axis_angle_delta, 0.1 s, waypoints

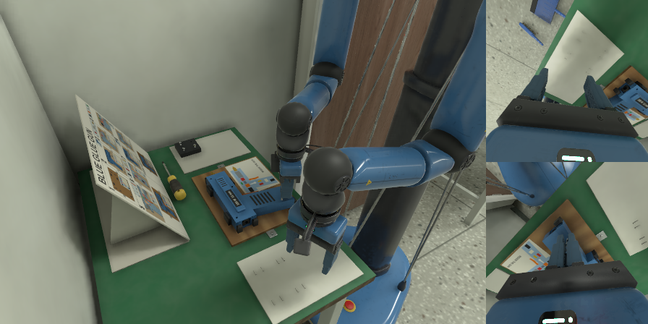R 337 23 853, 0 0 -100, 40 91 0, 8. L 402 240 893, 0 0 -100, 50 -87 0, 70. Base. Camera 661 542 1432, -28 -73 -62, -93 37 -1

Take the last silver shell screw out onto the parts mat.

right position: 0.0 0.0 0.8; gripper: 0.0
left position: 0.0 0.0 0.0; rotation: -0.44 -0.84 0.31 0.3
base: 0.1 0.0 0.0
